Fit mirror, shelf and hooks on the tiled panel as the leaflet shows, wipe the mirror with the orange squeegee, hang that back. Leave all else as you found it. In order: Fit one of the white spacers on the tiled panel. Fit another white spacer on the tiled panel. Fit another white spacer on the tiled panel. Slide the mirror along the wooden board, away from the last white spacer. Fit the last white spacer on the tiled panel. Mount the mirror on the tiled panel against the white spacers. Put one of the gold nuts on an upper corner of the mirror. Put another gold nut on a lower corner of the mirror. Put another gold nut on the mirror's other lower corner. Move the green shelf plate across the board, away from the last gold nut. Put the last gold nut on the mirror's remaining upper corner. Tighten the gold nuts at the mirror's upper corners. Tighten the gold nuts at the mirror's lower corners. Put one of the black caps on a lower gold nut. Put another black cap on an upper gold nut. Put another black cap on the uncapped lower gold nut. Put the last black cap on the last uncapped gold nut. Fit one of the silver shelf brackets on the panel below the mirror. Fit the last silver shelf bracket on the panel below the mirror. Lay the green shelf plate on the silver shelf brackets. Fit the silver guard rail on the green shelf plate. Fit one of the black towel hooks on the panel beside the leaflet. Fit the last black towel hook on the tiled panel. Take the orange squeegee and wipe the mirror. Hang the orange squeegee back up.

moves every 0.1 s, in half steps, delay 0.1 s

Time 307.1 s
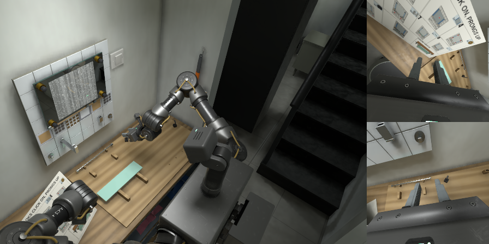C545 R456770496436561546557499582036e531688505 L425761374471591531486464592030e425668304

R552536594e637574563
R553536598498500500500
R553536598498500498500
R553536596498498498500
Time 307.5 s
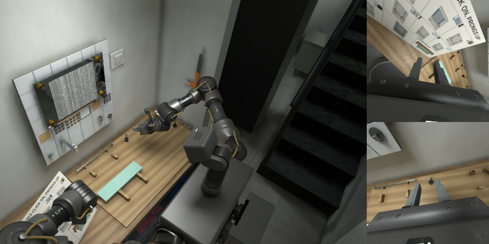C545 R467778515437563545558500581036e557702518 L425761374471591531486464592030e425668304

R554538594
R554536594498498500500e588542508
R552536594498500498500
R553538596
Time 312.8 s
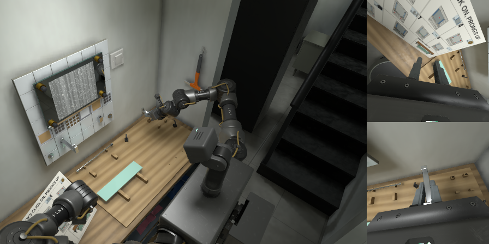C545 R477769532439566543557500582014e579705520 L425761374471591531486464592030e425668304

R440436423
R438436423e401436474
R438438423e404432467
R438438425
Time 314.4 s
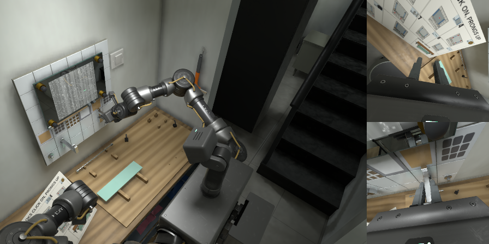C545 R428739491440567543558500582014e520678493 L425761374471591531486464592030e425668304

hold
hold
R500502500
R500504500
R500506500500500502500
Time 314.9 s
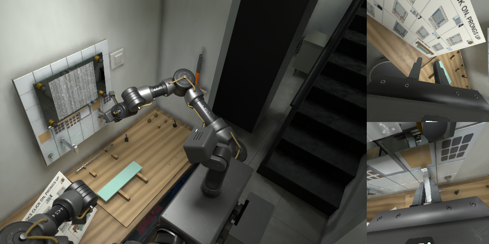C545 R428739491439567543558500582014e520678493 L425761374471591531486464592030e425668304

R502508500
R502510500
R500510500
R500510498502500500500
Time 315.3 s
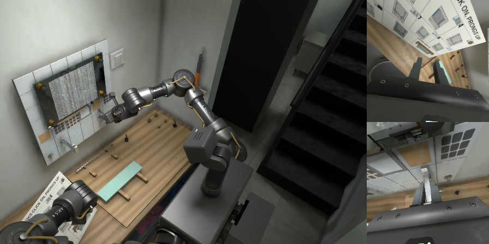C545 R428741491439566543558500582014e520679493 L425761374471591531486464592030e425668304

R500510498
R500510498
R500512500
R500516502
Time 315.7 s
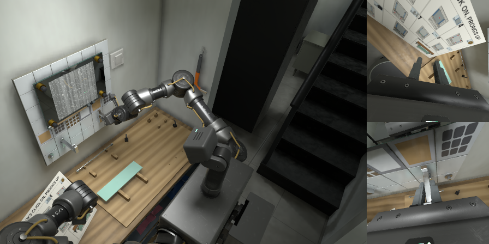C545 R428742491438565544558500582014e520680493 L425761374471591531486464592030e425668304

R500518502498500498500
R498518502
R498510500
R498510502
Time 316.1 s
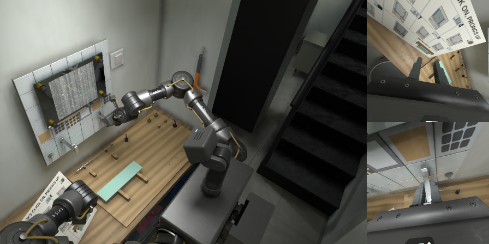C545 R429745491439566543558500582014e519682494 L425761374471591531486464592030e425668304

R500512502
R500510502
hold
hold
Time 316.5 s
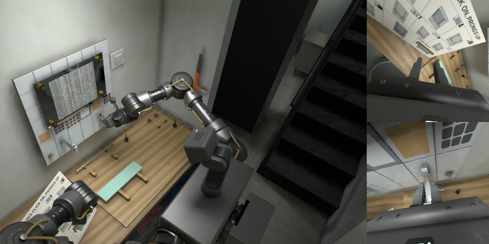C545 R429747491439566544558500582014e519683494 L426761374471591531486464592030e425668304

hold
R498498502500500500522
hold
hold
hold
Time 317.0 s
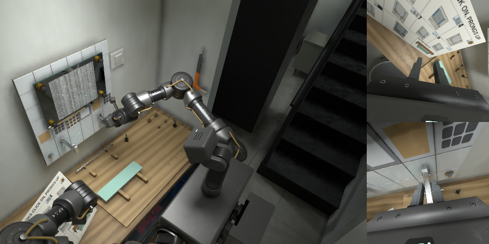C545 R428747491439566543558500582028e519683494 L426761374471591531486464592030e425668304

R502500498
R502500498
hold
hold
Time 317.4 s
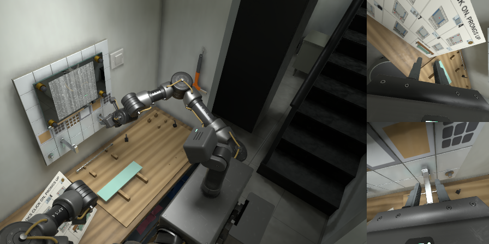C545 R428747491439566543558500582036e519683494 L425761374471591531486464592030e425668304

R518498488
R540496473
R560492458e513468496
R572492447e511442479
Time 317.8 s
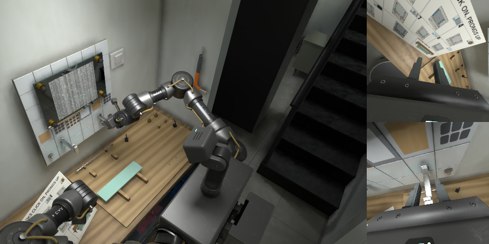C545 R432747489439566543558500582036e520682494 L425761374471591531486464592030e425668304

R576492444e507422463
R574496446500500498507e502424454
R559510454503494490500e495450461
R540526461508486483515
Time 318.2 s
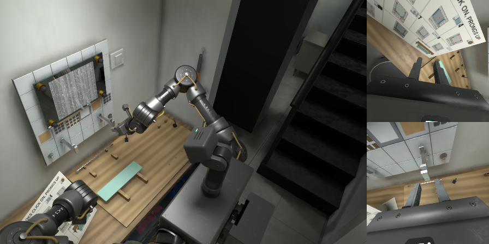C545 R447745478438566543557500582036e522669489 L426761374471591531486464592030e425668304

R520540470511478475500
R509548475512474471509
R506550475512474471500
R504548474514474474508
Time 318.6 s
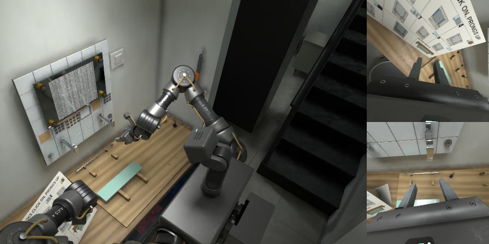C545 R452753471443572540545486588060e518668485 L425761374471591531486464592030e425668304

R504548474512472473500
R503548476510470473509
R503550478509470475500
R503550478509470475509e479522491
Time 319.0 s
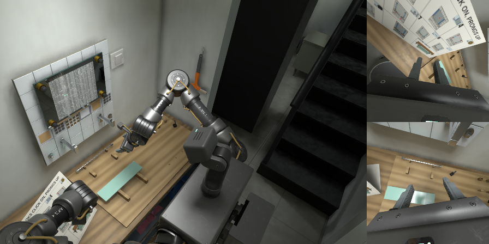C545 R453763466450579536522472593077e513673483 L425761374471591531486464592030e425668304

R505550476509468477500e479520489
R504548474509468477500e481522491
R504548474507468477500
R503548476507468477500
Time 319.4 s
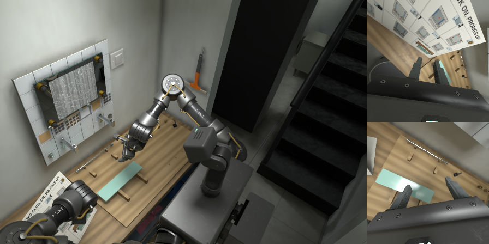C545 R453773461456584531496464593086e509678481 L425761374471591531486464592030e425668304

R505548478505468476500
R505548476505466478500
R505548476505466478500
R503548476505466480500
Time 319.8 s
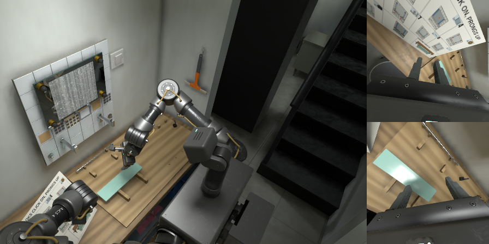C545 R454783456464590526468463587086e505684480 L425761374471591531486464592030e425668304

R504548474503466480500
R503546476503466480500
R505548476501464480500
R505546478500466482500
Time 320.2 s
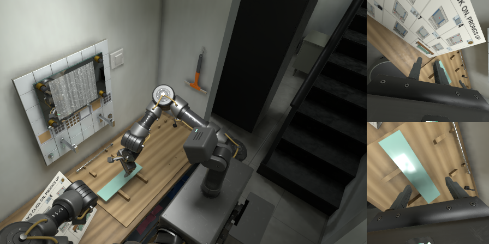C545 R455793451472594520443467575086e501691478 L425761374471591531486464592030e425668304

R503540478500470484500
R502532482500474488500e486516484
R502522488499482492500
R503514494501490496500
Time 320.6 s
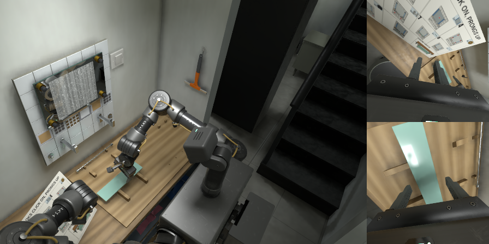C545 R455801447479597515424474560086e498696475 L425761374471591531486464592030e425668304

R503506496500496498500
hold
hold
hold
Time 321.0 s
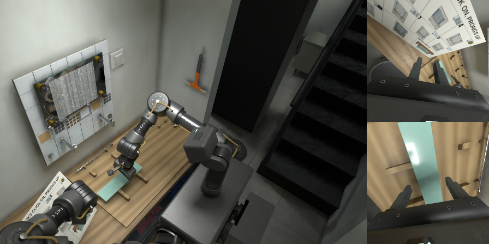C545 R456803446481597514421476557086e497697474 L425761374471591531486464592030e425668304

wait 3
R494524503
R487546506e495548505
R487556506e498564512
R489550509e501554510
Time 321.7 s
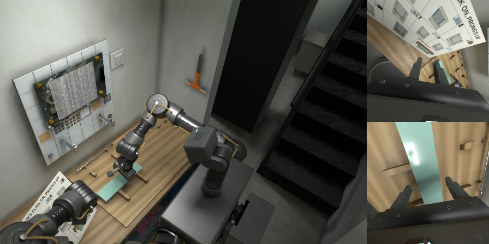C545 R455808447481597514421476557086e496701474 L426761374471591531486464592030e425668304

R493538507
R495526503
R498512500
hold
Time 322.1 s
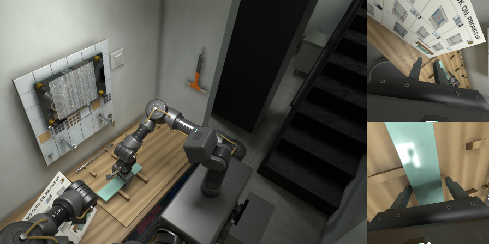C545 R453816448481597514421476557086e496710475 L425761374471591531486464592030e425668304

hold
R500498500500500502470
hold
hold
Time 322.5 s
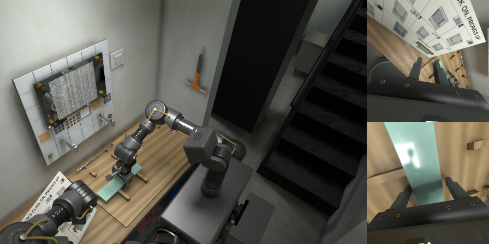C545 R453817448480597514421476557083e496710475 L425761374471591531486464592030e425668304

R500500500
hold
hold
R500480500
R500458500
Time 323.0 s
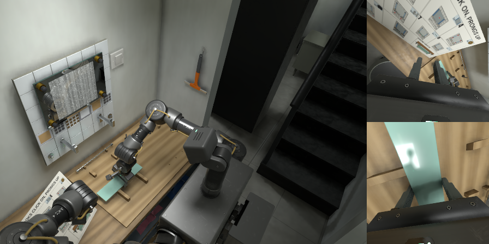C545 R453816448480597514421475557069e496710475 L425761374471591531486464592030e425668304

R498434500
R498418500
R490402499
R484392500
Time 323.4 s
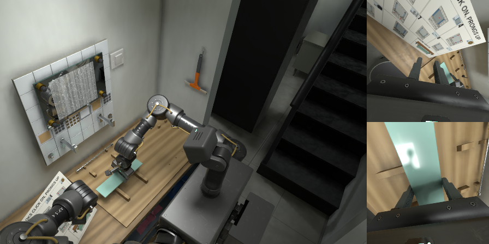C545 R452805448480597514421475557069e498701476 L425761374471591531486464592030e425668304

R478388499500498498500
R476388501
R476388501
R478388501e521424483
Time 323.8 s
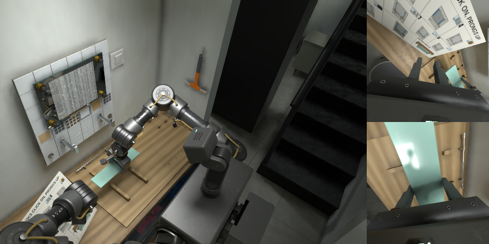C545 R448783448480597514421476556069e501686475 L425761374471591531486464592030e425668304

R478386501500500502500e521426479
R477388503503500505500e523430479
R477386507507500511500e525432477
R475388509512500516500
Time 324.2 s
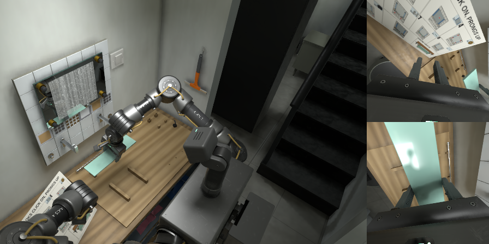C545 R443759448479597515421474556069e505671471 L425761374471591531486464592030e425668304

R470388516515500520500
R461396523515500520500
R447422535510500516500
R433454545507500509500
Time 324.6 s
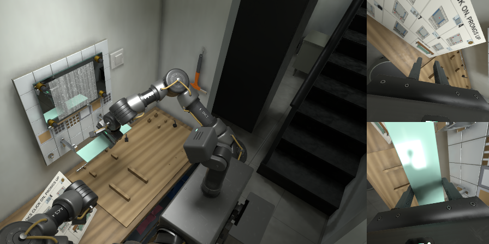C545 R437737452467592523425460553069e511659466 L426761374471591531486464592030e425668304

R424482552503500506500
R424498552
R433504547501500504500
R444504541
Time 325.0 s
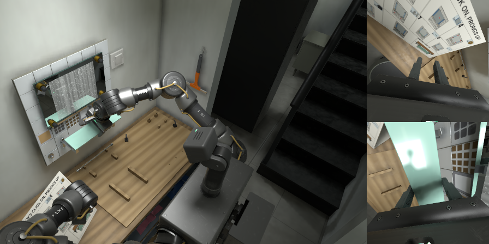C545 R423731461463589525427455552069e507661462 L425761374471591531486464592030e425668304

R460502529504500503500
R473502519
R486500510502500502500
R493500505
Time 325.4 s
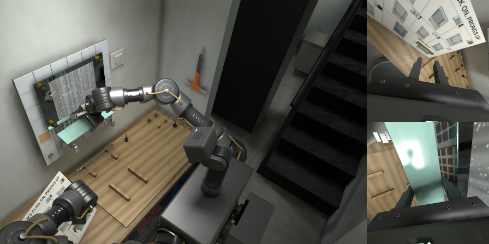C545 R414732468462589527427454551069e501666458 L425761374471591531486464592030e425668304

hold
hold
hold
R502510498
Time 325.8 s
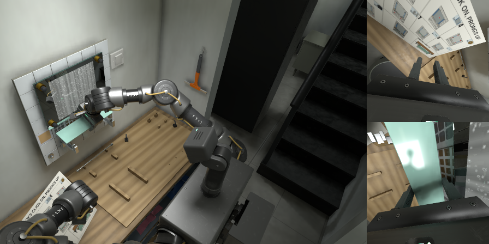C545 R413732469462588527428453551069e501667458 L425761374471591531486464592030e425668304

R505524497498500498500
R505534497
R505538497498500498500
R505536497495500493500
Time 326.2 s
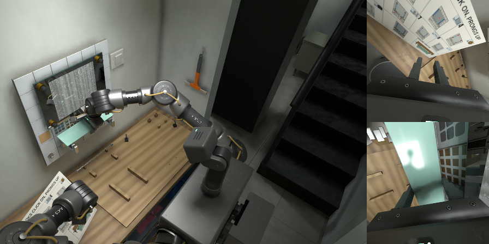C545 R413737468462589526427454551069e500668459 L425761374471591531486464592030e425668304

R506530497492500487500
R506522499487500480500
R505520497483502475500
R501514496486500482500
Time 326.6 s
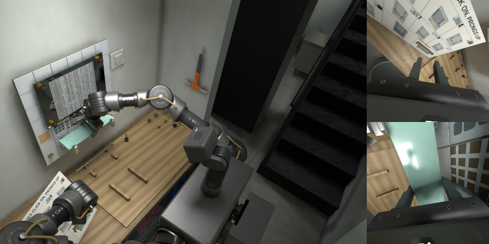C545 R414743468473594519423467555069e497673457 L425761374471591531486464592030e425668304

R501508496493500491500
hold
hold
hold
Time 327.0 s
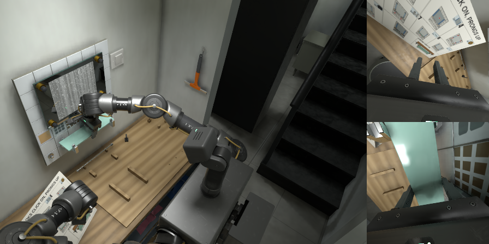C545 R414745467479597515421474556069e492678451 L425761374471591531486464592030e425668304

hold
hold
R502500498498500498514
R502500498498500498508
R502500498500500500500
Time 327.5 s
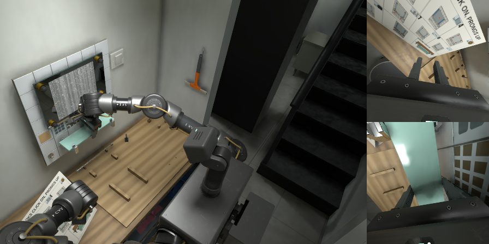C545 R414745467479597514421475556069e492678450 L425761374471591531486464592030e425668304

hold
hold
R500500502
hold
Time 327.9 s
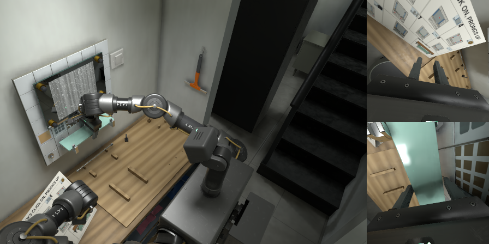C545 R414745467479597515421474556077e492678450 L426761374471591531486464592030e425668304

hold
hold
R505484497
R511468493
R527454481
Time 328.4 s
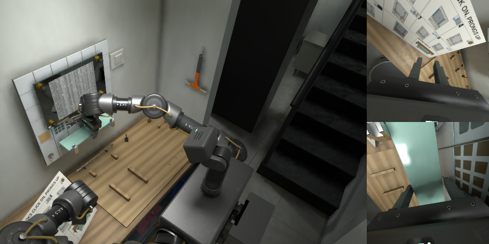C545 R414744467479597515421474556077e492678450 L425761374471591531486464592030e425668304

R547450468
R567454455
R582468447500500500490e562436551
R588498449503500505500e561452559
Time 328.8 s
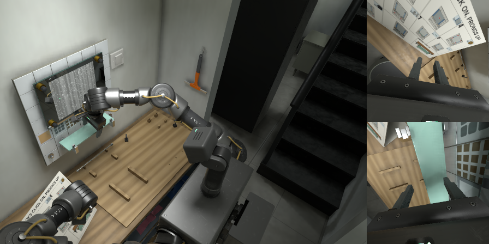C545 R423735461479597515421474556077e500667456 L425761374471591531486464592030e425668304

R580532459507500511476e552476564
R559568480510500516500e528510562
R534592501510500516482e503534549
R512604516510500516500
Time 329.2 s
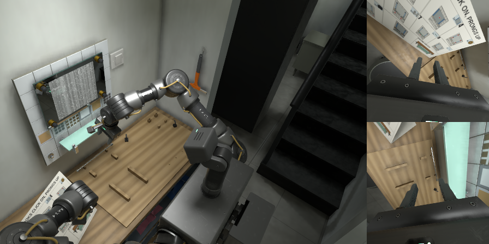C545 R438740453472594520424465554053e510661468 L426761374471591531486464592030e425668304

R499608524512500516500
R488606531512500516500
R479600533510500516500
R472598539508500513500
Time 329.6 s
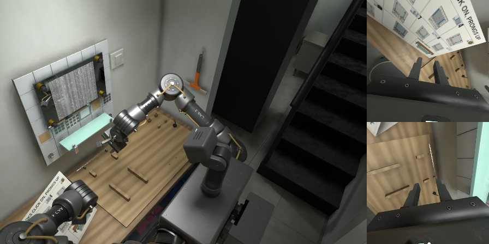C545 R439761458462588527428453551041e506673474 L425761374471591531486464592030e425668304

R466598542508500513503
R460594545509500511500
R458592545509500511500
R453590546509498511500
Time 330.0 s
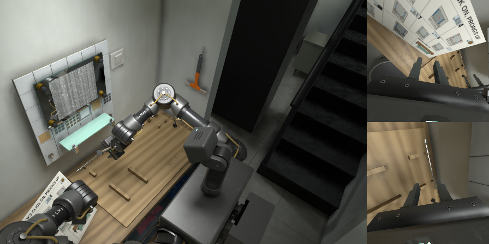C545 R432781466454583533433444548042e501689477 L425761374471591531486464592030e425668304

R453586546507498511496e490594513
R458576543507500509500
R465558536505500507500e497568504
R475538523503498506500e501550508
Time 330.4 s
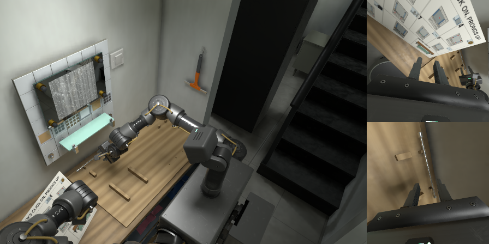C545 R423799475449578537437437545040e498707479 L425761374471591531486464592030e425668304

R484522514e505536511
R493510507502500502500e501520506
hold
hold
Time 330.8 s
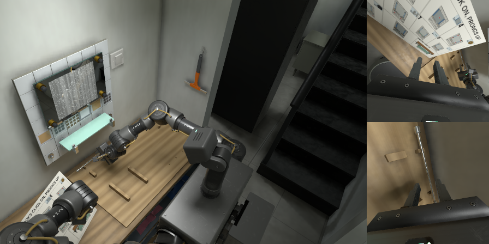C545 R419805478447576538438435544040e499715479 L425761374471591531486464592030e425668304

hold
R498500500
hold
hold
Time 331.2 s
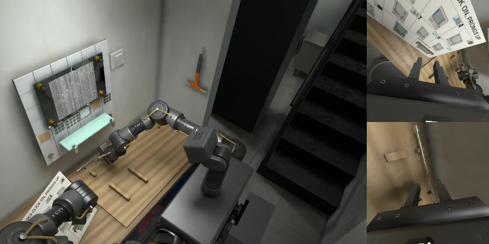C545 R419805478447575538438434544040e499715479 L425761374471591531486464592030e425668304

hold
R493510505500500500489
R486520510500500500480
R480530515
R473534519
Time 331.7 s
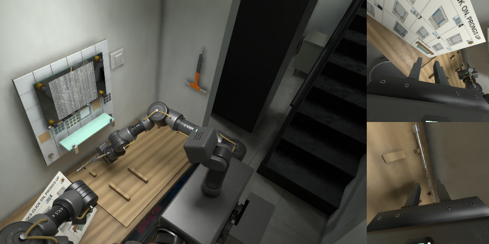C545 R418807479447576538438435544031e498717479 L426761374471591531486464592030e425668304

R473538519
R475534517e498540488
R480528513e499540490
R484522512e501532492
